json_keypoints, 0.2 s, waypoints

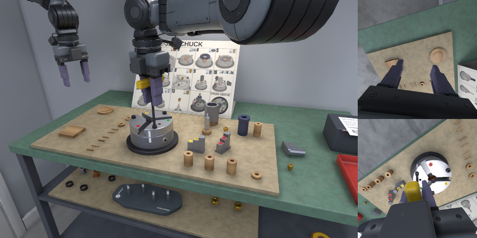R 211 -25 170, 1 -2 -100, 34 94 -1, 22. L 331 330 159, 0 0 -100, 91 -40 0, 62. Base. Camera -302 -285 382, 85 31 -43, 33 -94 -2
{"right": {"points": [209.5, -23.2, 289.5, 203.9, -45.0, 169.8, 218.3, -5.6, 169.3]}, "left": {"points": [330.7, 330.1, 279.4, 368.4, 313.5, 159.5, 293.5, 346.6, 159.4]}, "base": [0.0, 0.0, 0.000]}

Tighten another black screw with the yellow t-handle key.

{"right": {"points": [210.7, -25.2, 285.6, 193.9, -35.7, 165.8, 226.2, -18.4, 165.4]}, "left": {"points": [330.7, 330.7, 278.7, 368.1, 314.1, 158.7, 293.4, 347.5, 158.7]}, "base": [0.7, 0.4, 0.000]}
